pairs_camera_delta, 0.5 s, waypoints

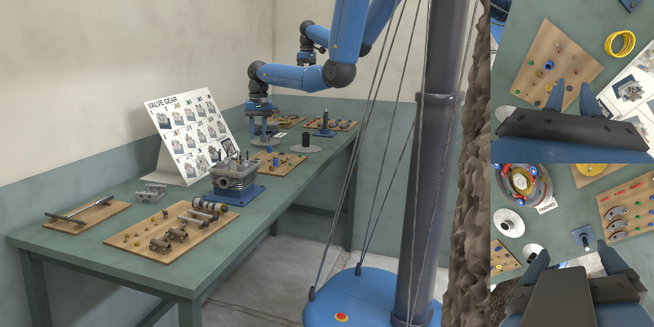R 284 -396 2008, 1 95 30, 60 -24 76, 94. L 46 -102 1542, 0 96 29, -100 0 0, 31. Base. Camera 484, 0 -95 -30

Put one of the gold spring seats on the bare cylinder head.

R: position x=+0 y=+0 z=+0 | L: position x=+66 y=+43 z=+93 rotation rx=+0.6 ry=+18.6 rz=+5.9 | base forward=+0 left=+0 turn_left=+0.0
